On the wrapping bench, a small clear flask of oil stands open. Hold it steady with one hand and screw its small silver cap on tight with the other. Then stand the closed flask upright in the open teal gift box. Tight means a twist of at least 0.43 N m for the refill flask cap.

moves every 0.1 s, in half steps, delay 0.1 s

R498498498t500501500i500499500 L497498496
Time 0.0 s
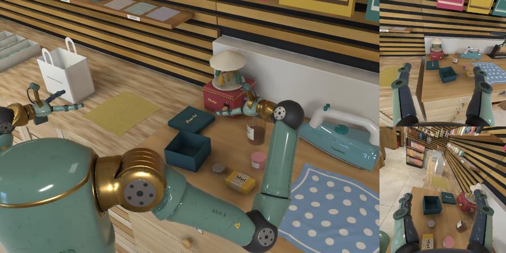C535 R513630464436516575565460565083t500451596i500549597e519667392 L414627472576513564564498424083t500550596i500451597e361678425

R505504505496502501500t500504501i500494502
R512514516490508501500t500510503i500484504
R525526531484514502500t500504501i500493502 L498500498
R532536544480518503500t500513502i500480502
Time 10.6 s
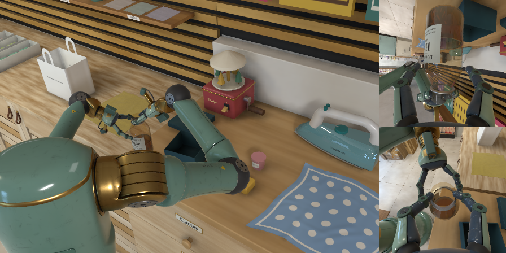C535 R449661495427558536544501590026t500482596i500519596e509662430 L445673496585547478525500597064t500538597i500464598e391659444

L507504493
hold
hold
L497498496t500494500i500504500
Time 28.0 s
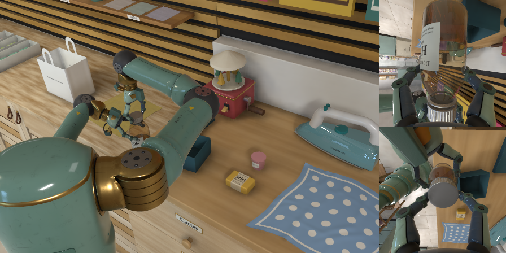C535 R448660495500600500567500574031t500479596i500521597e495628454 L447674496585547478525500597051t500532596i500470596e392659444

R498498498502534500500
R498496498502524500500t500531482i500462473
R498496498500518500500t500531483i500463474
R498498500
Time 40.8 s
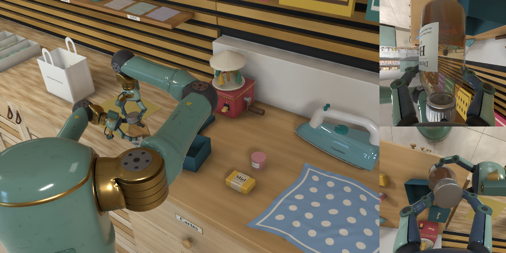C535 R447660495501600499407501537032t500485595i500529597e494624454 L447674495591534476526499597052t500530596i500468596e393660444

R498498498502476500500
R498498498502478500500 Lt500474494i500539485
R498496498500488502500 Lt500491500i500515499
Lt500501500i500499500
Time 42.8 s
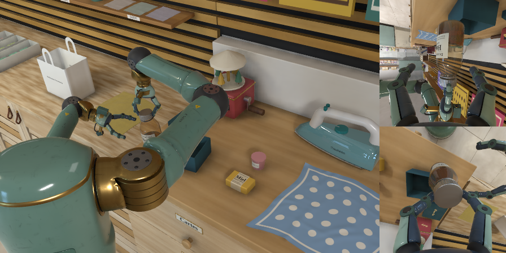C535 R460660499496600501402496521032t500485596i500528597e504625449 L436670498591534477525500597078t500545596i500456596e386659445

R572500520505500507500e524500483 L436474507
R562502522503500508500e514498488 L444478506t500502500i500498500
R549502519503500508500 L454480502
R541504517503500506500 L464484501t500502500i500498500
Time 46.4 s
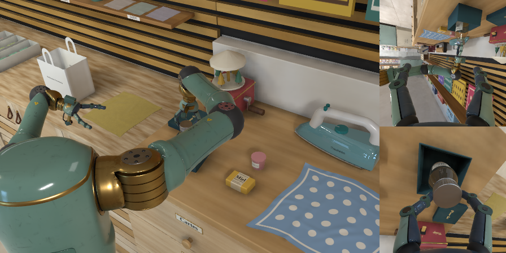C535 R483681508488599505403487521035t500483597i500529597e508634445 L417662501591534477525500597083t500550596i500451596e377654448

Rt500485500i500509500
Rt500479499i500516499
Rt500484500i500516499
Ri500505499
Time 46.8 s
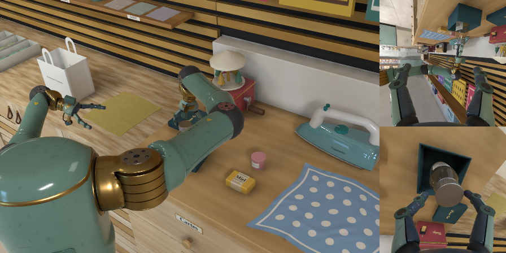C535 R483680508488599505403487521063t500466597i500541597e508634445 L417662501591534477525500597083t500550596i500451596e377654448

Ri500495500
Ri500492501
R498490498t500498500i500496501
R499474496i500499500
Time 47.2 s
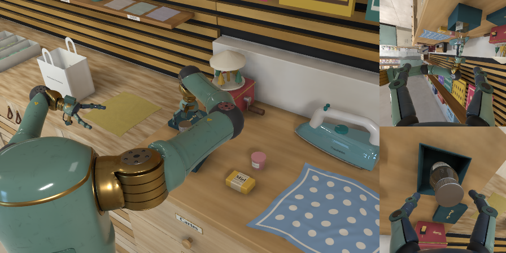C535 R483680508488599505403487521066t500462597i500539597e508634445 L417662501591534477525500597083t500550596i500451596e377654448

R505460493t500497500i500502500
R516448486
R531448477t500496500i500504500e520474485
R543456472
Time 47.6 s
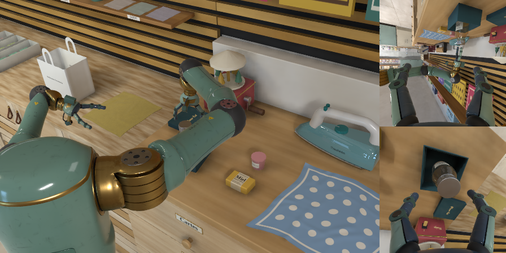C535 R486672506488599505403487521070t500459597i500541597e511630442 L417662501591534477525500597083t500550596i500451596e377654448

R544468470t500496500i500504500
R542478470
R535486475t500496500i500504500
R529488480
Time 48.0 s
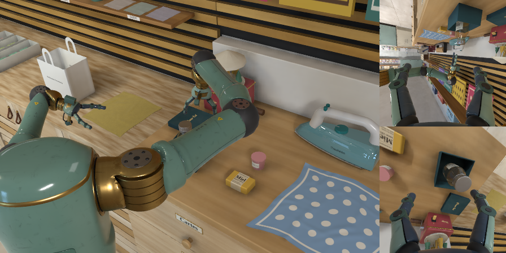C535 R496666501488599505403487521079t500454597i500545597e517628436 L417662501591534477525500597083t500550596i500451596e377654448

R524490483t500496500i500504500
R520492483
R512494488
R505496493
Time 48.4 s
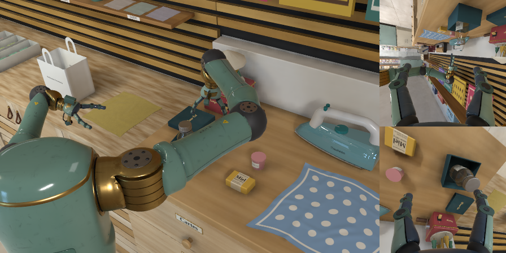C535 R501664498488599505403487521083t500450597i500550597e520627433 L417662501591534477525500597083t500550596i500451596e377654448

hold
hold
R497498496
hold
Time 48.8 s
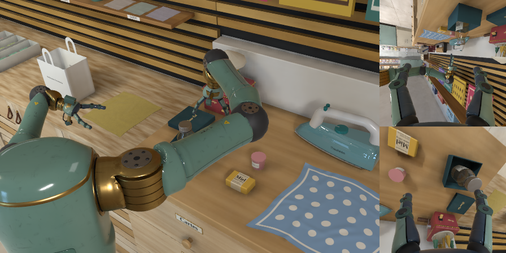C535 R501664497488599505403487521083t500450597i500550597e520627433 L417662501591534477525500597083t500550596i500451596e377654448

hold
hold
hold
hold
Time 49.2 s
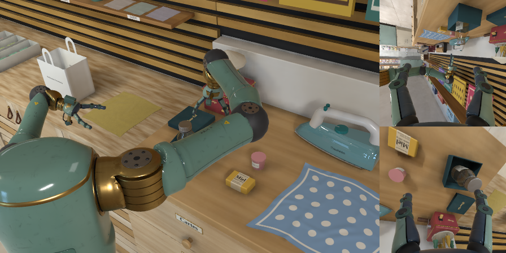C535 R501664497488599505403487521083t500450597i500550597e520627433 L417662501591534477525500597083t500550596i500451596e377654448

hold
hold
hold
hold
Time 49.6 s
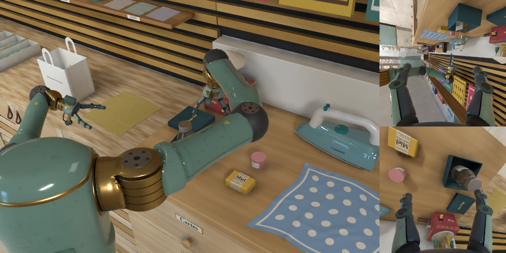C535 R501664497488599505403487521083t500450597i500550597e520627433 L417662501591534477525500597083t500550596i500451596e377654448

done
